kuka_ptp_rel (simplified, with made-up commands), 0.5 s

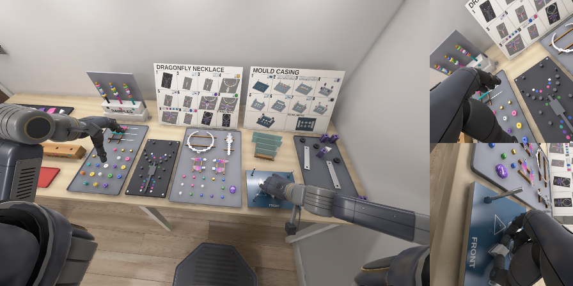R joints 71 75 -135 116 18 -31 19, 373 -201 15, 26 -26 -93, 50 86 -10, 7, tips 18 31 106, 18 61 108, 7 45 63, -10 43 56, -22 41 51. L joints 89 54 -61 119 58 -92 9, 403 368 230, 0 0 -100, -100 0 0, 96, tips 15 12 123, 21 -106 124, 4 -106 125, -13 -107 122, -28 -104 102. Torso joints 660. Base. Camera 106 7 663, 60 5 -79, 9 -100 0

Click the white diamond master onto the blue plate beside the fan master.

R: PTP_REL {A1 -0.21, A2 0.12, A3 -0.11, A4 -0.44, A5 0.36, A6 0.50, A7 -0.08}
R: GRIP(0.0)
R: SET_thumb({thumb_x 1.5, thumb_y 5.0, thumb_z -2.3})
R: SET_index({index_x 0.8, index_y -3.8, index_z -3.0})
L: PTP_REL {A1 -0.25, A2 0.14, A3 0.04, A4 -0.17, A5 -0.02, A6 0.00, A7 0.12}
